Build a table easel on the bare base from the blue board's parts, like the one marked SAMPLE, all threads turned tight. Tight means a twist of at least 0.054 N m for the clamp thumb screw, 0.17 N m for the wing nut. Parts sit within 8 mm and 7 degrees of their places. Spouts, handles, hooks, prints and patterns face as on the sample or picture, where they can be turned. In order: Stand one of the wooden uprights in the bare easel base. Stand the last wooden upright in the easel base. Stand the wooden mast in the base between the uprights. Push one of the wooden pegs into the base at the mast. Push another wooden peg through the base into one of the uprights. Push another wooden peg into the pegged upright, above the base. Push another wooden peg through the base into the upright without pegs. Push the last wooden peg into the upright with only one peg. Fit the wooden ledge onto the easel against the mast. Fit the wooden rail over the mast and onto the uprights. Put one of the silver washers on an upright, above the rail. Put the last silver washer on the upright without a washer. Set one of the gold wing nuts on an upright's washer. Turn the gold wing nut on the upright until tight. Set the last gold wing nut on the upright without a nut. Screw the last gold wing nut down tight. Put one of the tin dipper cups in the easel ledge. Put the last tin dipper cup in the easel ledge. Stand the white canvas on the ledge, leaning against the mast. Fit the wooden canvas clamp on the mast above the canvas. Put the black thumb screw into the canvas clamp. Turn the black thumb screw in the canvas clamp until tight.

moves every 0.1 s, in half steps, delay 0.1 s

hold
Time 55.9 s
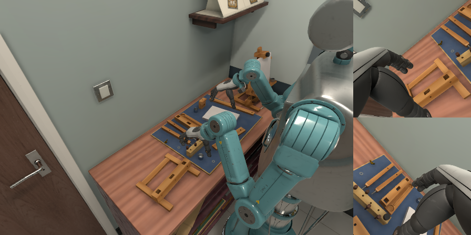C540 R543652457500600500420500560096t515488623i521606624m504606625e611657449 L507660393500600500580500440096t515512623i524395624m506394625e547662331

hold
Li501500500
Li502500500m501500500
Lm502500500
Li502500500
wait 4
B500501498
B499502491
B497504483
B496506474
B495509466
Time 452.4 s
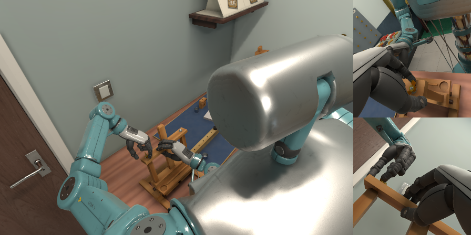C540 R471663394417536543470407521008t515535624i526558625m508559625e589666357 L454657382506599488400506499019t515476625i514427626m506457574e429620322

Li502510498
Li501508498
L500500504
L509500510i500503499
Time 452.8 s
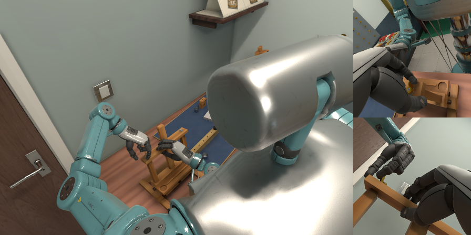C540 R471663394417536543470407521008t515535624i526558625m508559625e589665357 L453657381505599487400505500015t515476625i517434625m506457574e429620322

L509502510500498498500i499501500
L500500506
Rt503527488 L492500502i498497501
L488500499i498496501
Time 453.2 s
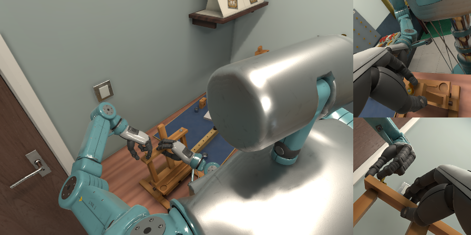C540 R471663395417536543470407521008t515535624i526558625m508559625e589665357 L454657381506599487400506500015t515476625i517436625m506457574e430621323

L488500497i498497500
L490502499i498498500
L490502501
L492502500i499499500
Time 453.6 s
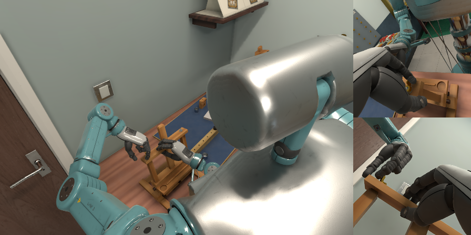C540 R471663395417536543470407521008t515535624i526558625m508559625e589665357 L452657380506599487400506500017t515476625i515431625m506457574e429621322

L494500502
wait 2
Rt504527488
hold
L498500504
L492502506
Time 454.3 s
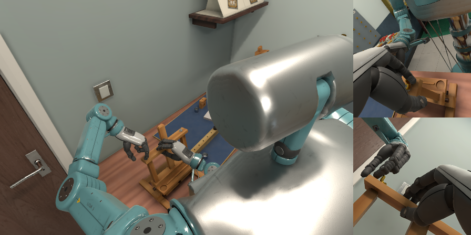C540 R471663395417536543470407521008t515535624i526558625m508559625e589665357 L451657380506599487400506500017t515476625i515431625m506457574e429620321

L488502507i500499500
L486502507
L488502507498496502500
L494500506498490502500
